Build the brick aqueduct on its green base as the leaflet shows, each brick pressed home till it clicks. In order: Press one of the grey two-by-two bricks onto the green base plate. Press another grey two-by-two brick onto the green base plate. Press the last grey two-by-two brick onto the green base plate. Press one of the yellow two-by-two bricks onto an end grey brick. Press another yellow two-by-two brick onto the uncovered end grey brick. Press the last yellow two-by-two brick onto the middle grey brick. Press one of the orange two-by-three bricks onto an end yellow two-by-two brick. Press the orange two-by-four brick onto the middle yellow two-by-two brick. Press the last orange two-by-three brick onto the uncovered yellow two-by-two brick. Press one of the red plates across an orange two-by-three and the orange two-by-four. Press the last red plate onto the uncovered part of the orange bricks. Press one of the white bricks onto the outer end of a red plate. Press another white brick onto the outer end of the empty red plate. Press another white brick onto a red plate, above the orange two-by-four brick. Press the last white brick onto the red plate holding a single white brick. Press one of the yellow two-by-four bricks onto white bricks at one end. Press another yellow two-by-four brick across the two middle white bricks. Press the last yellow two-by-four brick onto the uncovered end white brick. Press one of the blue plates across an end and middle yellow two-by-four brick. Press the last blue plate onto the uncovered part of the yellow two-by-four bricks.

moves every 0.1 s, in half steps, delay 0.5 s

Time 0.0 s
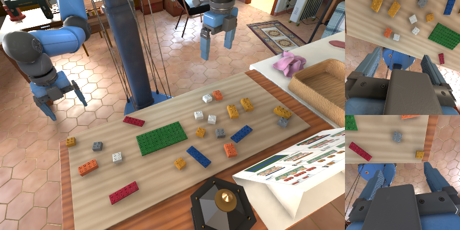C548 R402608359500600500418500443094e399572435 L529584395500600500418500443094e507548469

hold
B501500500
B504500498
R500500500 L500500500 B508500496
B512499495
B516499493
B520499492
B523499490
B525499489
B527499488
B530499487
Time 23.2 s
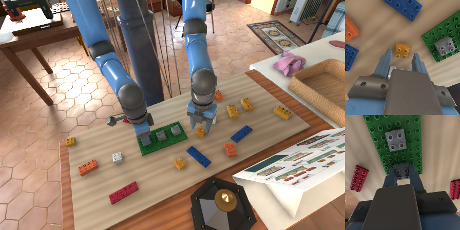C548 R460648352500600499537500407030e421590422 L515646362500600500410500544048e515585442

R500506500 L502520500
R500506500 L502526500
R500506500 L500524500
R500506500 L500516500500500500460
R500506500 L500508500500500500460
R498510500 L500502498500500500460
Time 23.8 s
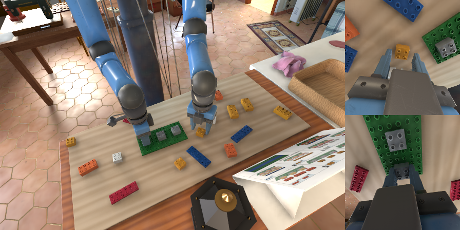C548 R460648352500600500536500407030e421590422 L515647362500600500410500544048e515585441

R498512500
R498516500 L500500496500500500463
hold
hold
R500506500 L500500500
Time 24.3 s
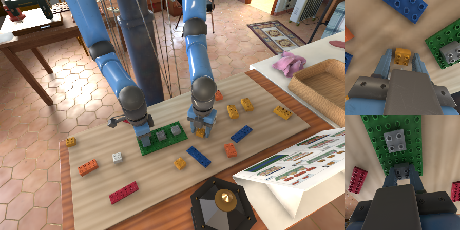C548 R460650352500600499536500407030e421590422 L515653362500600500410500544048e515585441

R500502500
L500492500
L500484500
L500476502
L500470502
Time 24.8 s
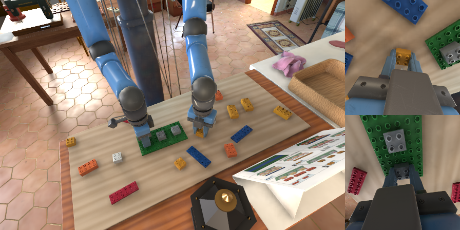C548 R460650352500600499537499407030e421590422 L515652361500600500410500544030e515584440

L500474500
L500482500
L500490500
hold
hold
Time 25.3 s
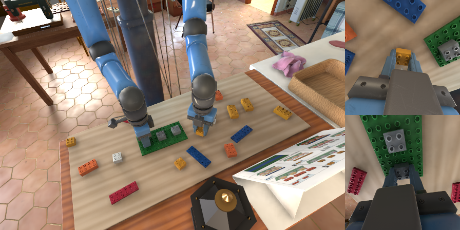C548 R460650352500600499537499407030e421590422 L515650361500600500410500544030e515585441

R498502502500500500518 L496498500500502500500
L488494499500508500500
L474490502500522500500
R500500500 L458486505500538500500
L441486507500550500500
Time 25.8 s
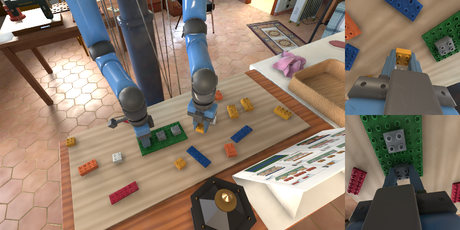C548 R460650352500600499537499407030e421590422 L515645362500600500410500544030e515585441

L431488509500558500500
R500490500 L431492509500558500500
R498478500 L439498507500552500500
R494468502500504500500 L454504504500540502500
R484460503502510500500 L468508504500528502500
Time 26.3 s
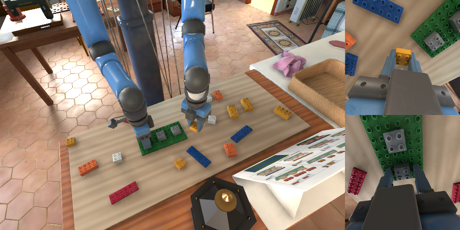C548 R460651352500600500537500407048e421590422 L508643362500600500422500562030e513585442

R460464503502524500500 L480508502500516500500
R434474503500538500500 L490508501500508500500
R407488505500554500500
R389496505500564500500
R383500507500568502500
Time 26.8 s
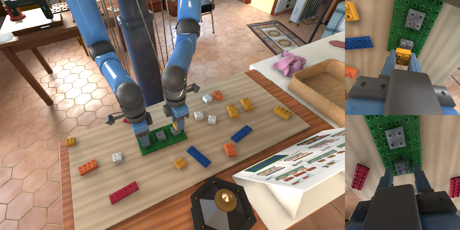C548 R459645352500600500534500406048e420590422 L492642364500600500458500591030e508585442

R381502507500570502500 L500500500
R381504505500570502500
R381508505500568502500
R381510507500568502500
R383512507500568502500
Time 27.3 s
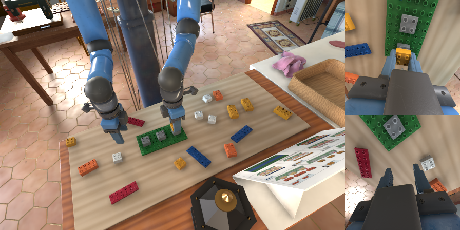C548 R436640353501600500489500401048e416591429 L490643364500600500463500593030e507585442

R391512506500564502500
R403512505500556502500
R424512502500544502500
R446512502500532502500
R468508500500518502500
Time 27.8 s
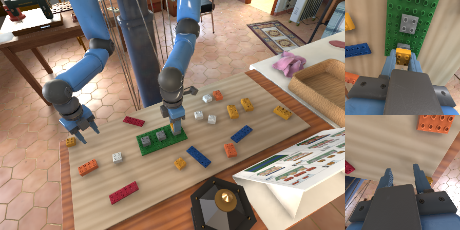C548 R404642355500600500430500429048e417591434 L490643364500600500463500593030e507585442

R486504499500508500500
R496502500
hold
hold
R500506500 L500502502
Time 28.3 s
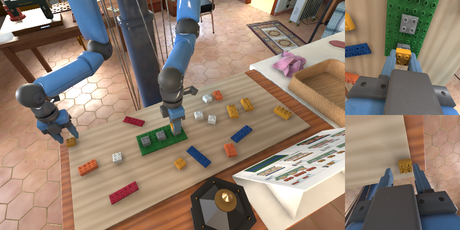C548 R383645356500600500407500464048e416591429 L490643364500600500463500593030e507585442

R500512500 L500504502
R500520502 L500506502
R500526502 L500506500
R500524500 L500506500
R500518500500500500460 L500506500
R500508498500500502460 L500506500
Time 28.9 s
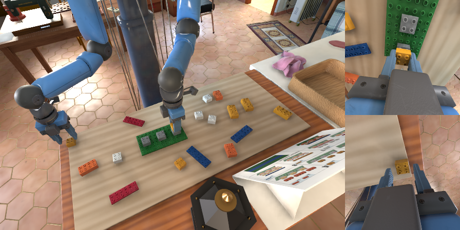C548 R382647356500600500406500466048e416591428 L490644364500600500463500593030e507585442

R500502498500500502460 L500508500
R500500498500500500460 L500512500
R500500498500500500468 L500516500
hold
hold
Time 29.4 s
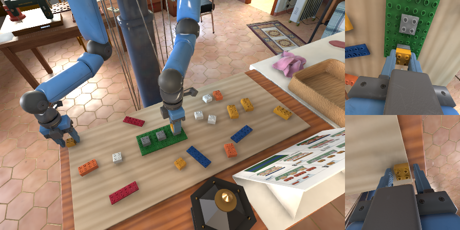C548 R382653356500600500406500466048e416591429 L490645364500600500463500593030e507585442

L500506502
R500498500 L500502502
R500492502
R500484502
R500476502
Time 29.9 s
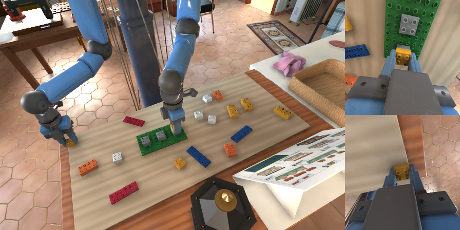C548 R382653356499600500406499466031e416591428 L490646364500600500463500593030e507585442

R500470500
R500474500
R500482498
R500490500
hold
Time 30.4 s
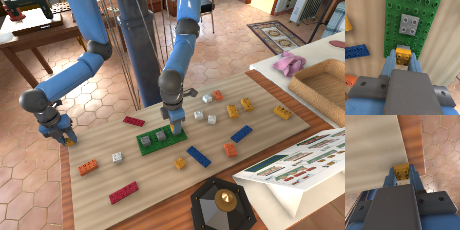C548 R382650356499600500406499466031e416591429 L490646364500600500463500593030e507585442

hold
hold
R508500499500496500500 L502500500500502500518
R518498499500490500500
R540494499500476500500
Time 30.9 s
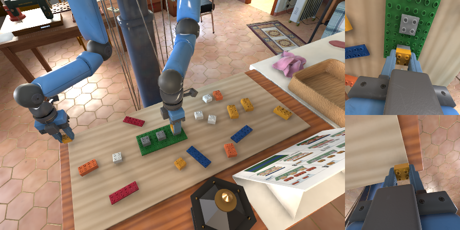C548 R381645356499600500406499466031e416591429 L490646364500600500463500593030e507585442

R568494497500460498500
R593492495500446498500
R609492494500436500500 L500498500
R617492495500432500500 L500488500
R619492495500432498500 L500474500500498500500
R619492493500430498500 L504462498500496500500
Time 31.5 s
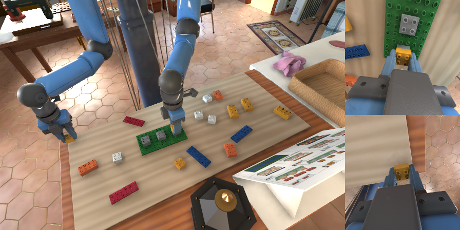C548 R386645356499600500410499457031e417591430 L490646364500600500464500593031e508585443

R619494493500430498500 L512456495500490500500
R619496495500430498500 L531464484502476500500
R617496493500432498500 L550478474502460500500
R611498495500438498500 L569492465500446500500
R599502494500444498500 L583500460500436500500
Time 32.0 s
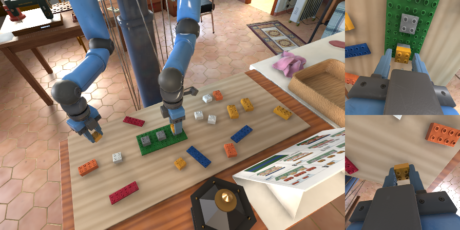C548 R415642355499600500449499414031e416591434 L490643364500600500463500593048e508585443

R577506496500456498500 L590502457500432500500
R552508496500468498500 L590506457500432500500
R530508498500482498500 L588514457500432498500
R514506499500492500500 L588520457498432498500
R506502498500496500500 L581524460498436500500
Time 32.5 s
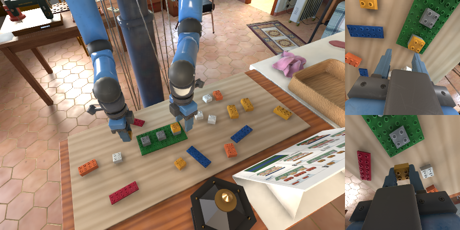C548 R447641353499600500511500401031e417591427 L501636359500600500438500578048e510583438

L571526467500444500500
R500500500 L554524474500458498500
L540520481498470498500
L523516490498482500500
L510510495500492500500
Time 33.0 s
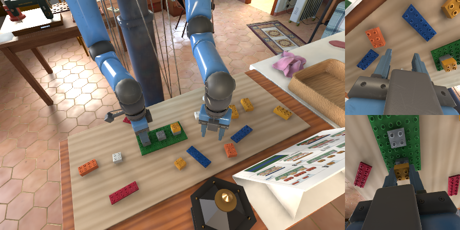C548 R460644353500600500536500407031e421590422 L526639347500600500403500524048e519577426

L502504498
hold
hold
hold
R500502500500502500500 L500504500
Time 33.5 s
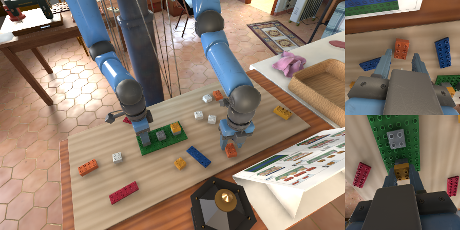C548 R461644352500600500537500407031e421590422 L540645340500600500401500487048e525570417

R500504502 L502512498
R500504502 L502520498
R500504500 L500526500
R500506500 L500522500498500500500
R500506500 L500516500498500500460
R500508500 L500508500500500500460
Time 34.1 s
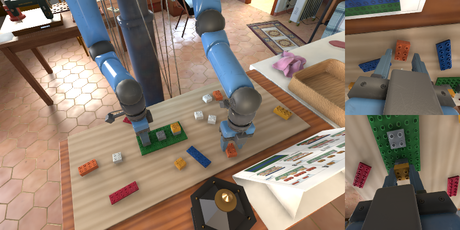C548 R460644353500600500537500407031e421590422 L540646340500600500401500486048e525569416

R500510500 L500502498500500500460
R498512500
R498516500 L502502496500500500463
hold
L500500498
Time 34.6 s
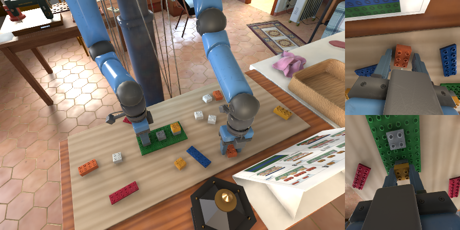C548 R460645353500600500536500407031e421590422 L540652340500600500401500486048e526567414

R500506500
R500502500 L498498500
L500492500
L500484500
L500476502
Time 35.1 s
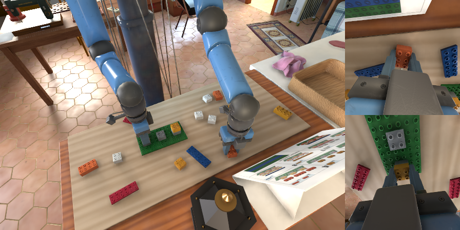C548 R460646353500600499536499407031e421590422 L541652340500600500401500486030e526566413

L500470502
L500474500
L500482500
L500492500
L500498500
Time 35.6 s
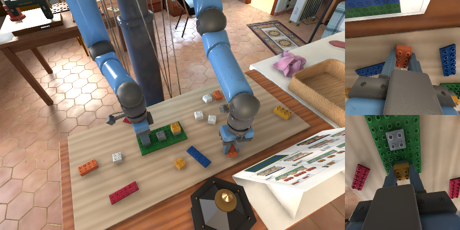C548 R460646353500600500536500407031e421591422 L540651339500600500401500486030e526568415

hold
hold
R498500502500500500518
hold
hold
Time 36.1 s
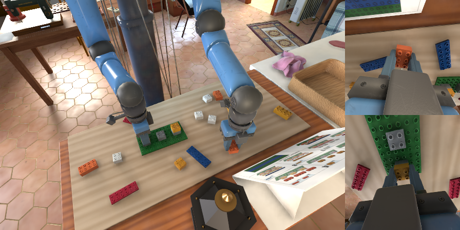C548 R460646353500600500536500407031e421590422 L540645340500600500401500486030e526570417

hold
hold
hold
R502500500
hold
R500492500
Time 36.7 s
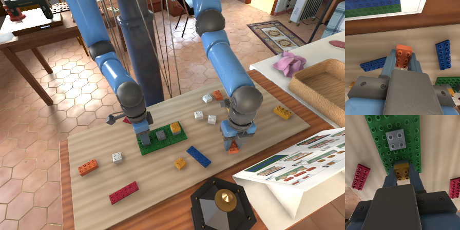C548 R460646353500600500536500407034e420591422 L540645340500600500401500486030e526570417

R500476500
R502464498
R508460495500498500500
R523468484500494500500
R545484467502488500500
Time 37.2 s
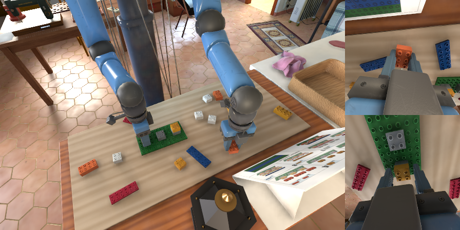C548 R460646353500600500536500407049e420590422 L540645340500600500401500486030e526570417

R566500449502480500500
R585506436500474500500
R589512433500474500500
R585518436500476500500
R570522449498478500500
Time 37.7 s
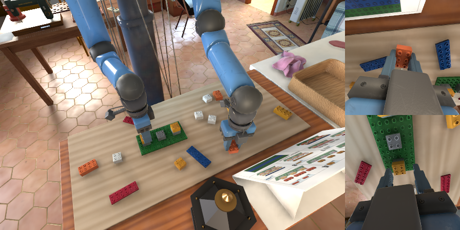C548 R464638350500600500539499408049e422590419 L540645340500600500401500486030e526570417

R553524462498484500500
R534522477498490498500
R517516487498494498500
R506512494
R502506498500500500500
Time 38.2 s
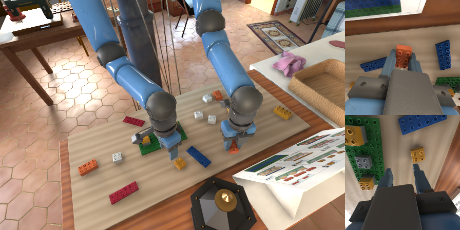C548 R487641333499600501559501419049e438583399 L540645339500600500401500486030e526570417

R500500500
hold
hold
R500504500
R502512498
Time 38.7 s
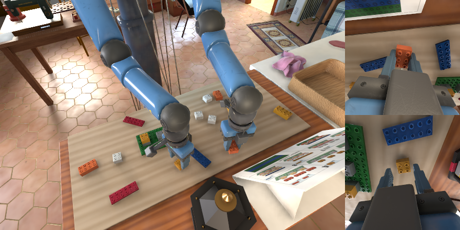C548 R493646328500600500565500424049e445577392 L540645340500600500401500486030e526570417

R502520498
R502526500
R500524500
R500516500
hold
R500502502
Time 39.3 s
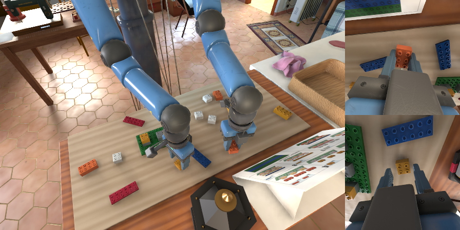C548 R493647328500600500565500424049e446577391 L540645340500600500401500486030e526570417

R500500502500500500460
R498500502500500500460
R498500500500500500460
R500500500
hold
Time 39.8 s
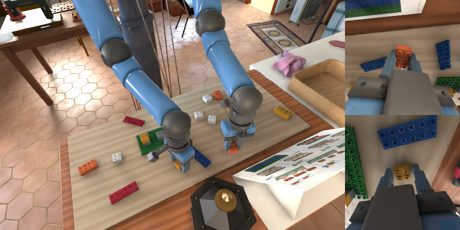C548 R494652328500600500565500424049e446576390 L540645340500600500401500486030e526570417

R500498500500500500464
hold
hold
hold
R500492502
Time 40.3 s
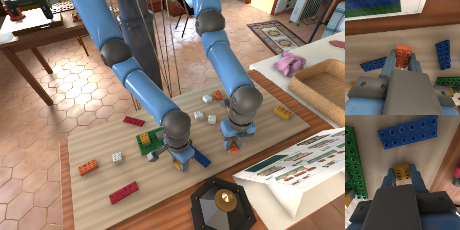C548 R494653328500600500565500424031e446576390 L540645340500600500401500486030e526570417

R500484502
R500474500
R500470500
R500474500
R500480500
hold
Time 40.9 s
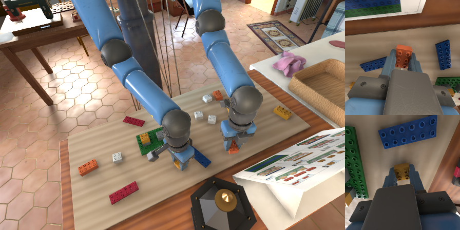C548 R494651328500600500565500424030e446576390 L540645340500600500401500486030e526570417

hold
hold
hold
R498496506
R491492513500504500500
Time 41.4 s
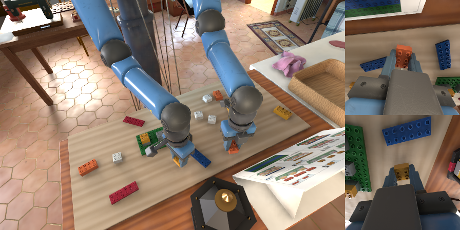C548 R494645328500600500565500424030e446577391 L540645340500600500401500486030e526569417

R479490533500510500500
R468488554500516500500
R456488573500522500500
R449488582500526500500
R449494582502526500500
R456500575502524500500
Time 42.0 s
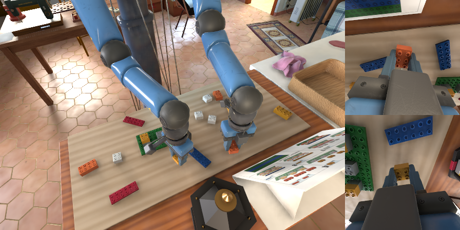C548 R492644330500600500563500422030e445578393 L540645340500600500401500486030e526570417

R465506558502520500500
R475510540500514500500
R486510525500508500500
R493508511
hold
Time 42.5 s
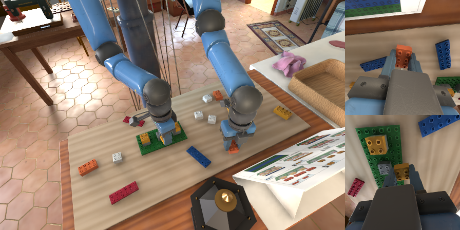C548 R480641350500600500545500410030e431588411 L540645340500600500401500486030e526569416

hold
hold
R500502502
R498504504
R498506502
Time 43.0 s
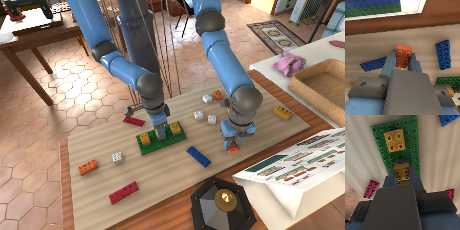C548 R475644358500600500536500407030e424590420 L540645340500600500401500486030e526569417

R500506500
R500506500
R500506500
R500506500
R500510500
R500512500
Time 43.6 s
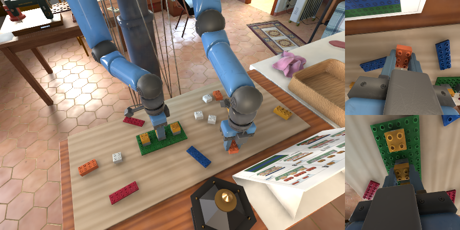C548 R475645359500600500536500407030e424590420 L540645340500600500401500486030e526570417

R500516500
hold
hold
R500506502
R500502502
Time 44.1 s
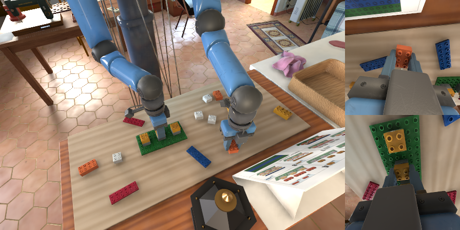C548 R475645359500600500536500407030e424590420 L540645340500600500401500486030e526569417

hold
hold
hold
R500502500502500500518
hold
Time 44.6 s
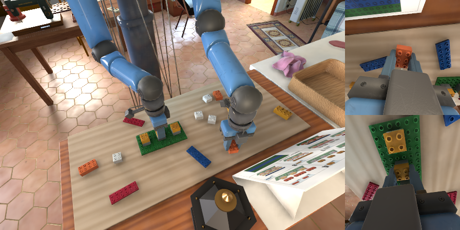C548 R475646359500600500536500407030e424590420 L540645340500600500401500486030e526570417

R500502500500500500500
hold
hold
hold
R500492502 L496498502
R500482502 L490496503500504500500
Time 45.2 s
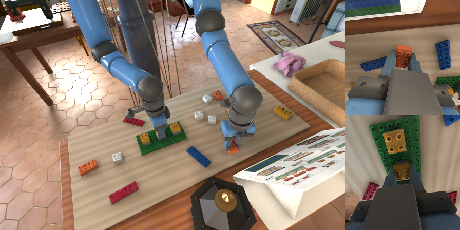C548 R475646359500600500536500407030e424590420 L540645340500600500401500486030e526570417

R496474500 L470492504500514500500
R490466495 L443488508500526500500
R471466486500498500500 L415486513500540500500
R444476474500496500500 L392484518500550500500
R417488463500492500500 L380482519500556500500
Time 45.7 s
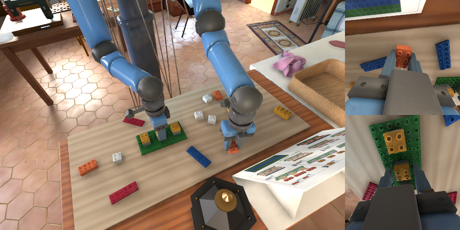C548 R475646359500600500536500407048e424590420 L540645340500600500401500486030e525570417

R395494452500490500500 L376482518500558500500
R386500445500490502500 L378482517500556500500
R382506443500490502500 L378484519500556500500
R380510443498490502500 L378488519500558500500
R380514443498490502500 L376490518502558500500
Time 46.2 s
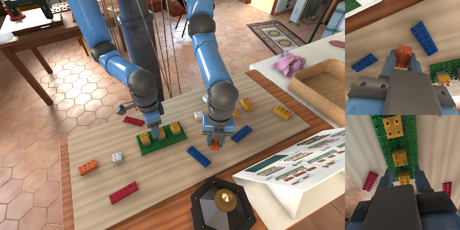C548 R468638355500600500538500407048e423590420 L522642342500600500401500516030e517575422

R386518447500492502500 L382492517502554502500
R395520452500492502500 L394498516500550502500
R413520459498492502500 L413504513500542500500
R436520467498494502500 L435508511500530500500
R460516479 L457510507500520502500
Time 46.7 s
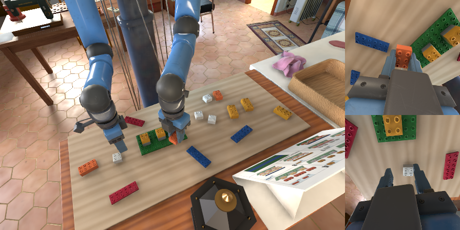C548 R441639343501600501545500411048e419590418 L491638347501600499421501561030e504577426

R479510488500498500500 L478506502500510502500
R492506495 L492504501500504500500
R498502498
hold
hold
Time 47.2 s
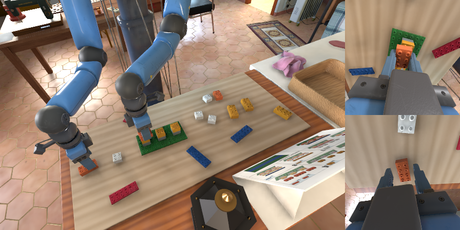C548 R412644329500600500553500415048e415588409 L461638352501600500459501591030e493574425

R500504500 L502502500
R500512500 L504504502
R500520500 L502504502
R500526502 L500504500
R500522502 L500506500
R500516500500500500460 L500506500
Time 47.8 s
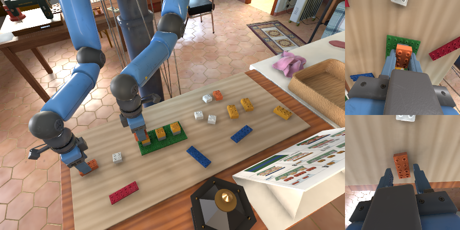C548 R409646327500600500553500415048e415588407 L458639352500600500464501593030e492573425

R500508498500500500460 L500508500
R500502500500500500460 L500510500
R500500500 L500512500
R500502498500500500460 L500516500
R500502496500500500490
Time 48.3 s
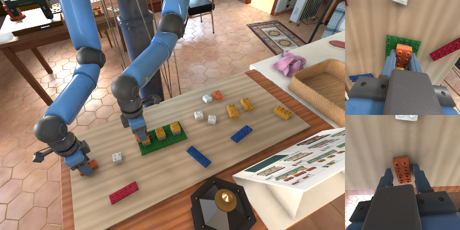C548 R409651328500600500553500415048e415588407 L458640352500600500464500593030e492573425

R500502496500500500490
R500502498500500500490 L502506500
R500500500 L500502500
R500494502
R500484502
